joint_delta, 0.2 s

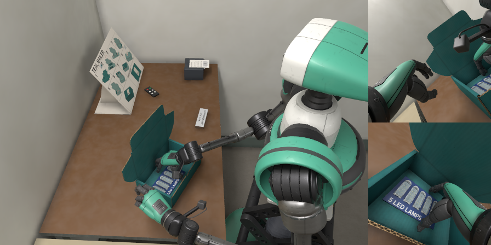R joints 25 2 -53 90 -13 -84 57, 453 53 17, -1 -4 -100, 100 -9 -1, 96, tips 15 -10 123, 24 104 125, 6 109 124, -10 40 66, -22 39 59. L joints -22 12 16 123 76 -32 -57, 450 250 138, 67 -25 -69, -66 23 -72, 39, tips 15 -20 124, 24 -74 125, 7 -74 126, -10 -40 66, -21 -39 60. Torso joints 316. Base. Camera 107 677 1028, 29 -65 -71, -92 -39 -2

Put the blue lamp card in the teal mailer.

R501499501503501496498500t500500500i500500500m500495501r500500499l500500500 Lt500500500r500500500l500500500 B500500500
